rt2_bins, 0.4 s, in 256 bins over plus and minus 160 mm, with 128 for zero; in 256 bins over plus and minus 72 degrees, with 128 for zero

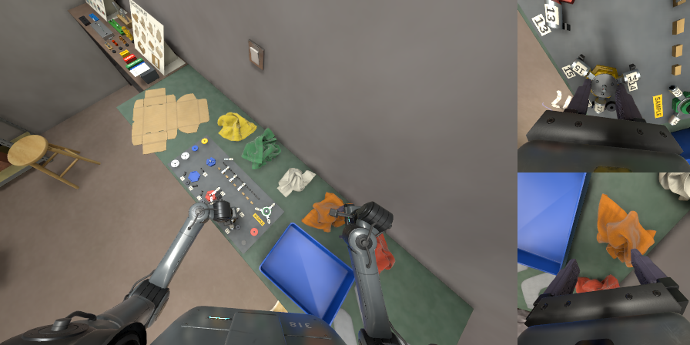R 300 -330 203, 0 0 -100, 100 0 0, 94. L 308 153 47, 0 0 -100, 30 -95 0, 45. Base. Camera 216 4 928, 36 2 -93, 7 -100 0

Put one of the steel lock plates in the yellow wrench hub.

0 128 128 128 128 128 128 0 128 128 128 128 128 128 91 128 128 128
